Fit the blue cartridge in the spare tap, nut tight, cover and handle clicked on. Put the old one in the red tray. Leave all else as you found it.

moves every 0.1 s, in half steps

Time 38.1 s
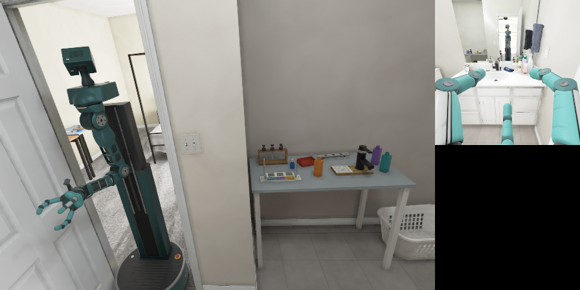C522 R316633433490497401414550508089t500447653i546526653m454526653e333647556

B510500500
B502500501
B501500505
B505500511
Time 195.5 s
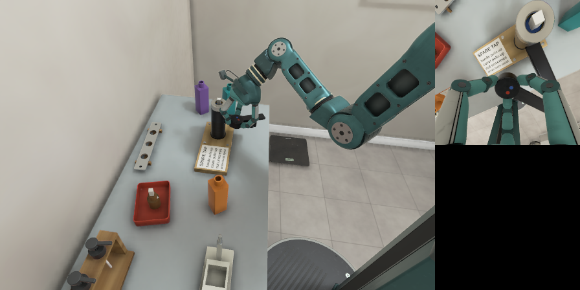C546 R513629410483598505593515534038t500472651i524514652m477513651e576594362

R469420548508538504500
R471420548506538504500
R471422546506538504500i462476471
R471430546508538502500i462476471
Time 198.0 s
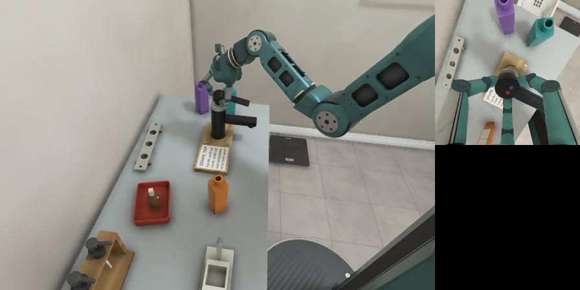C546 R500623432485596523596519481038t500472651i524514652m477513651e567590367

R496502508492500494500i462475471m536479475
R494502508483500489500i462475471
R493502510477500485500i462475471
R493504510475500485500i462475471
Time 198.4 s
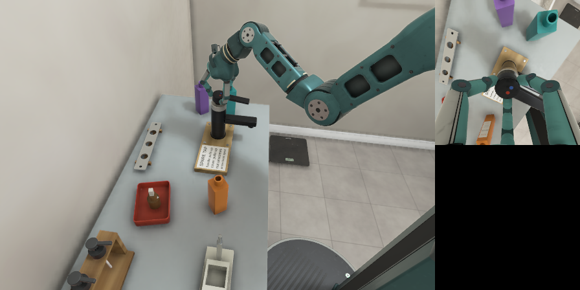C546 R500624432493599511598509480038t500472651i524514652m477514651e563587373

R496504508479500485500i462475470
R498502504485500489500i462475470
R500502500490500493500i462475470
Ri462475470
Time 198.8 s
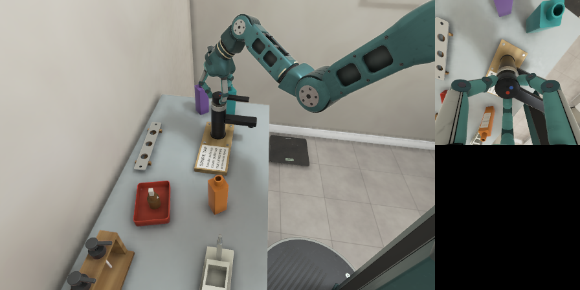C546 R500625433500600500598500480038t500472651i524514652m477513651e558582379

R502502498i462475470
Ri462475470
Ri462475470
R500498498i462475470
Ri462475470
R500504500i463475470
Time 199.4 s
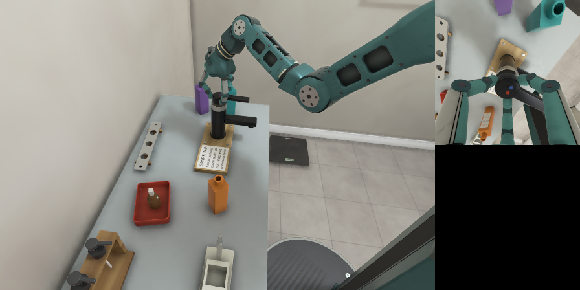C546 R500625433500600500598500480038t500472651i524514652m477513651e558582379

R500512500i463475470
R500516500i463475470
R500516498i463475471
R502518498i463475471
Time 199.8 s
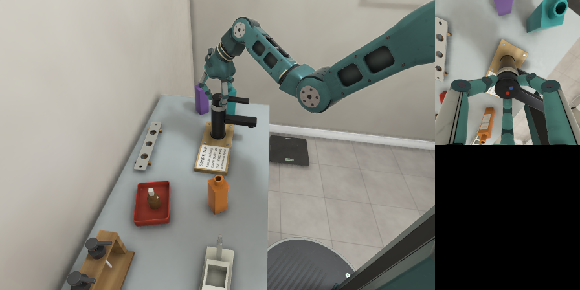C546 R500626433499600501598501479038t500472651i524514651m477514651e558582379

Ri463475471
Ri463475471
Ri463475471
Ri463475471
R502520498i463475471
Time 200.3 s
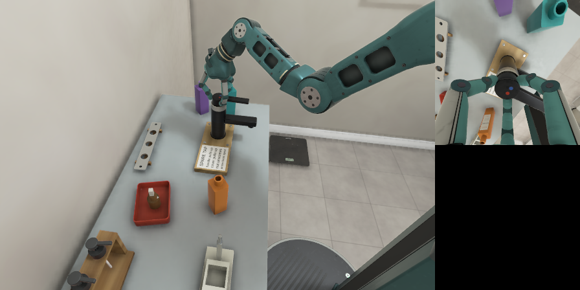C546 R500626433499600501598501479038t500472651i524514651m476514651e559582379

R500528498i463475471
R500534498i464475471
R500538498i462478473m537479473
R500540498
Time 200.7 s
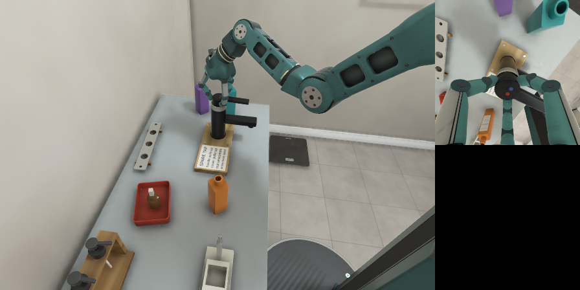C546 R500627433499600502598502479038t500472651i524514650m477514650e558582379

hold
hold
R500518498
R500502498
R500500500
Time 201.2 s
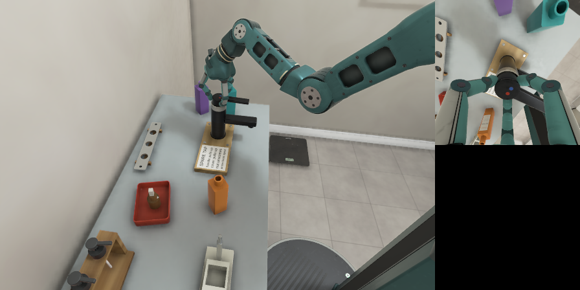C546 R500627433500600501598500480038t500472651i524514651m477513650e559582379

Rt500524489i470482482m529483483
Rt500508497i488493496m511494496
Rt500499500i499500500m500500501
Rt500499500i501500500m499501500
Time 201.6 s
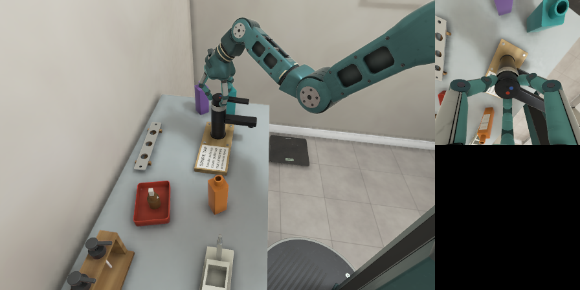C546 R500627432500600501598500480041t500471651i525514651m476514651e558582379

Rt500499500
Rt500498500i501500500m499501499
R500502500500500500500t500494500i505503500m495503500
Rt500492501i507504501m492504501
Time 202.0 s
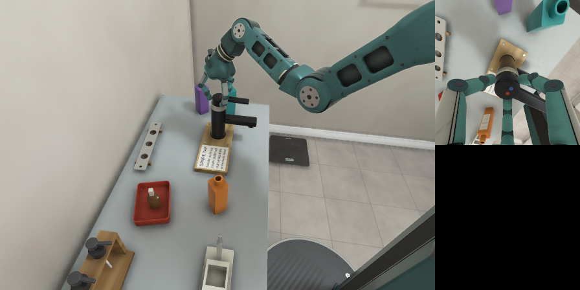C546 R500627433500600500598500480049t500466651i528516651m472516651e558582379

Rt500494501i507504501
R500498500i504502501
R500482500
R500464498
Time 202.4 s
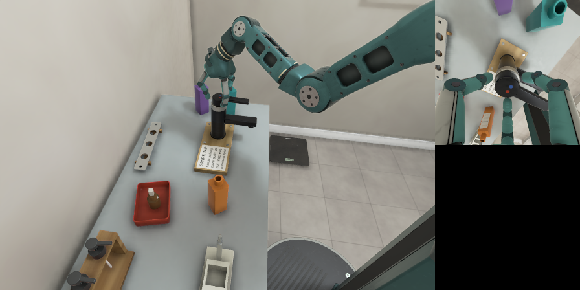C546 R500625433500600501598500480060t500462652i533519653m467519652e558582379

R502444496502500502500
R506434492506498506500
R515438487515496513500
R523450477523492517500
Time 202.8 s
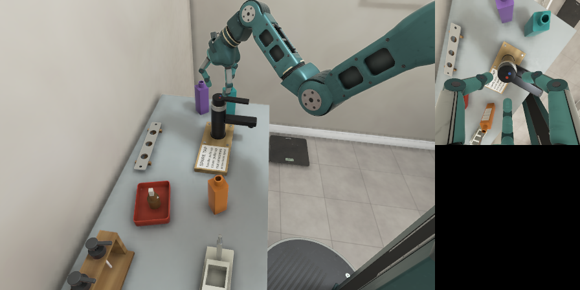C546 R502612431493599508598508482060t500462652i533519653m467519652e560583378

R530464470527490522500
R530474470529492524500
R530480470529492524500
R528482471529490524500
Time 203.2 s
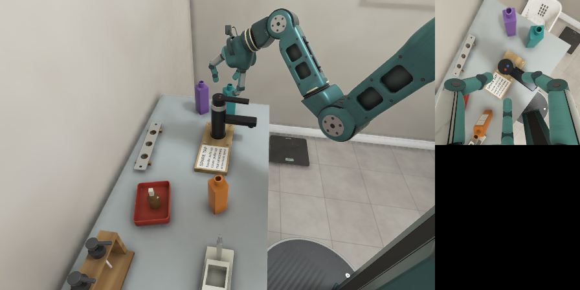C546 R507606425476593528596527492060t500462652i533519653m467519652e571592365

R528484471529490524500
R528484471529492524500
R530482472529492524500
R530482472527492522500
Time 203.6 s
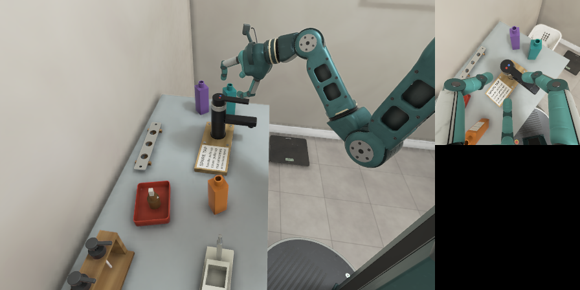C546 R513602419458580544590544506060t500462652i533519653m467519652e584597350

R523486477523492519500
R517490485517494515500
R508494492510498507500
R502498498504500502500
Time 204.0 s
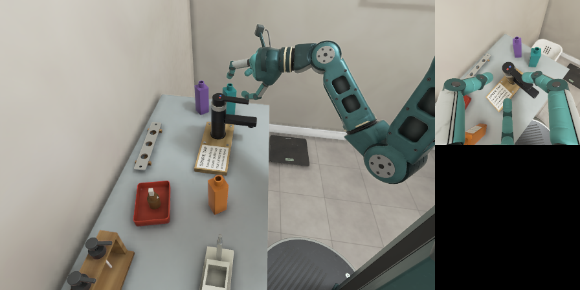C546 R516599416451570551586550514060t500462652i533519653m467519652e591597340

hold
hold
hold
hold
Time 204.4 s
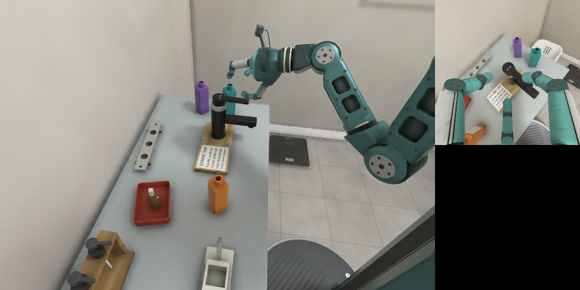C546 R516599417450570551585550514060t500462652i533519653m467519652e591597340

hold
hold
hold
hold
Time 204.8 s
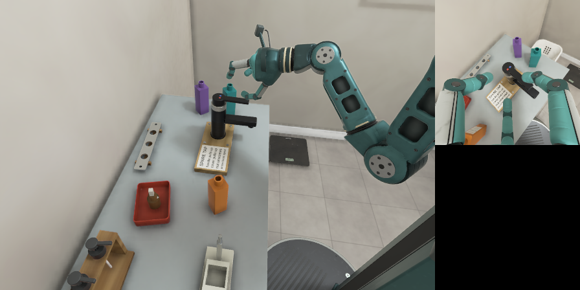C546 R516599417450570551585550514060t500462652i533519653m467519652e591597340

done
